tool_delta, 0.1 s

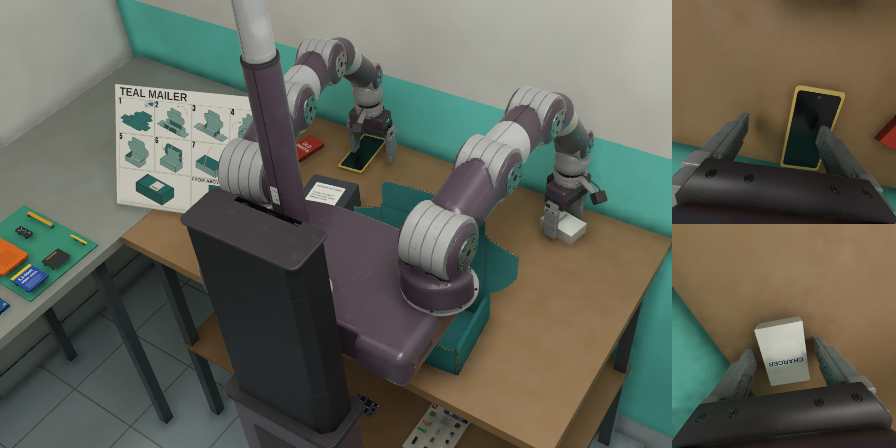R 370 1284 1307, -1 100 -1, -76 -2 -65, 81. L -45 1272 1601, 0 100 -1, -86 0 51, 94. Base. Camera 1311, -8 69 72, 99 11 0

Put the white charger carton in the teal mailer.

R500500509501500500500 L490527510500500498500 B500500500
